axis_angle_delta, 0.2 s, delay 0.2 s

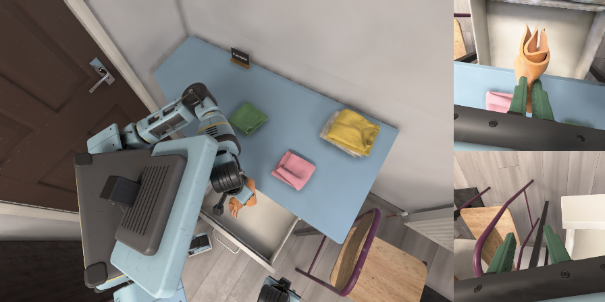R 433 -397 847, 28 -11 -95, -60 76 -26, 43. L 411 -60 1006, 13 -6 -99, -43 90 -11, 9. Base. Camera 385 -210 1746, 5 39 -92, 93 -36 -10

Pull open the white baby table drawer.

right position: 4.7 5.9 4.8; rotation: 0.83 0.26 0.50 10.3
left position: -1.8 -1.5 -1.8; rotation: -0.57 0.25 0.78 3.7; gripper: 0.7
base: 0.0 0.0 0.0
